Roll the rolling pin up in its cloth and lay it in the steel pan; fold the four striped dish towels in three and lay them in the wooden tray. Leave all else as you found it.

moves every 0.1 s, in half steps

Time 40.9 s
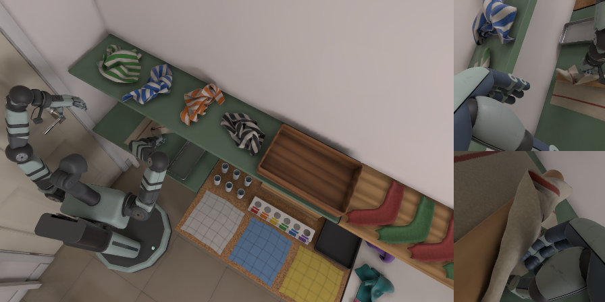C565 R419855421500600500544500590017t513525605i518555605m503554605r490554602e444768357 L353742400496600507414500449080t513510603i518411604m503410605r489410602e304755357

Rt500505500i500495500m500496500r500495500
Rt500505500i500495500m500496500r500495500
R501506498t500505500i500495500m500496500r500495500
Rt500505500i500495500m500496500r500494500
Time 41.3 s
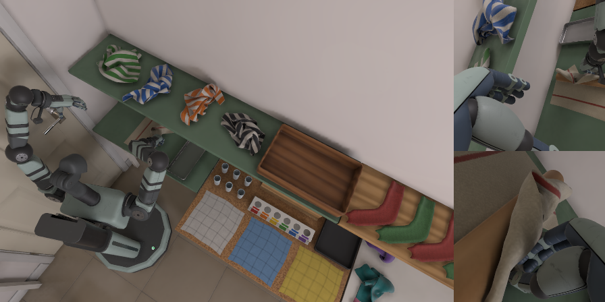C565 R419855421500600500544500590008t513529605i518550605m503550605r490549602e444768357 L353742400496600507414500449080t513510603i518411604m503410605r489410602e304755357

R501504498t500505500i500495500m500496500r500494500
Rt500506500i500495500m500496500r500494500
Rt500506500i500495500m500495500r500494500
Rt500507499i500494499m500495500r500495500
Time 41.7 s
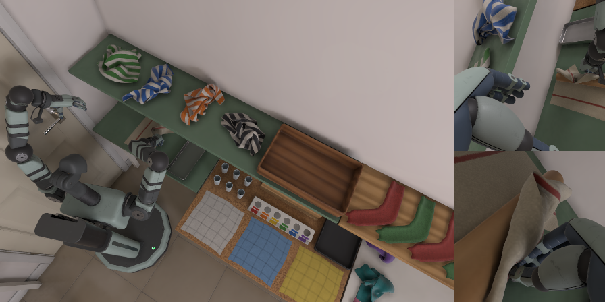C565 R419855421500600500544500590000t513533606i518545606m503544605r490541603e444768357 L353742400496600507414500449080t513510603i518411604m503410605r489410602e304755357

Rt500508499i500493498m500495500
Rt500504499i500497499m500495500
Rt500508497i499495498m500499499
Rt502522492i498488495m501494497
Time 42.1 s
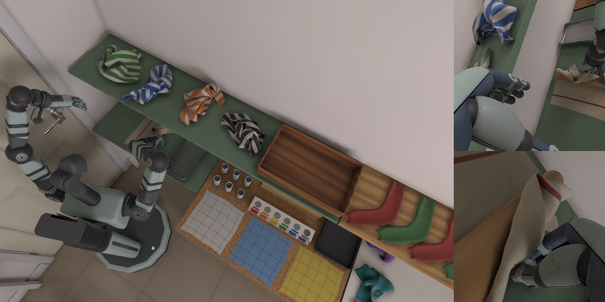C565 R419855421500600500544500590000t512534606i518543606m503542605r490538603e444768357 L353742400496600507414500449080t513510603i518411604m503410605r489410602e304755357

Rt504533485i498482491m501491495
Rt505537482i498479490m501490495
hold
hold
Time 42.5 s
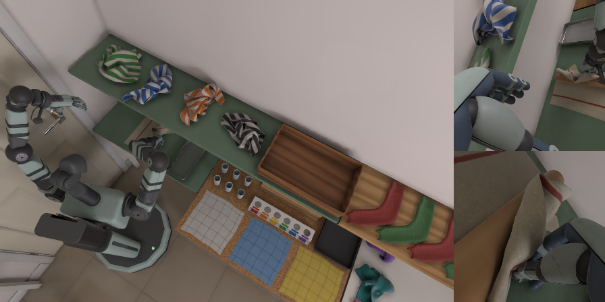C565 R419855421500600500544500590000t512537605i517543606m502541605r490538603e444768357 L353742400496600507414500449080t513510603i518411604m503410605r489410602e304755357

hold
hold
R501488494
R502472492
R500462491502498501500t505534482
